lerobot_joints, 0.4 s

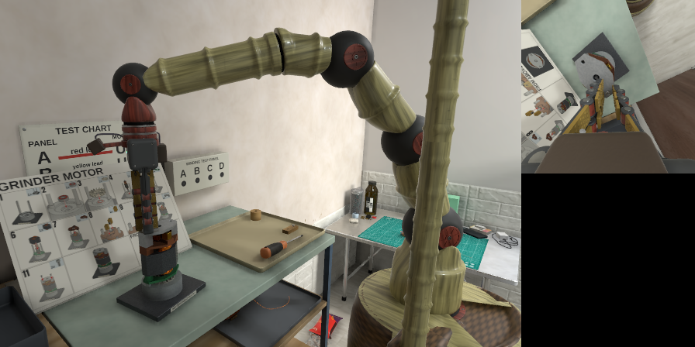R joints -57 21 12 70 0 77 163, 390 546 190, 0 0 -100, -96 28 0, 16. Torso joints 64. Camera -244 781 440, 74 -64 -22, -65 -76 0
{"j1.pos": -56.5, "j2.pos": 20.8, "j3.pos": 11.6, "j4.pos": 70.2, "j5.pos": 0.1, "j6.pos": 77.1, "j7.pos": 162.8, "grip.pos": 12, "t1.pos": 63.9}

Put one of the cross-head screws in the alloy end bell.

{"j1.pos": -56.1, "j2.pos": 21.5, "j3.pos": 11.4, "j4.pos": 69.1, "j5.pos": 0.1, "j6.pos": 77.9, "j7.pos": 108.9, "grip.pos": 12, "t1.pos": 63.9}
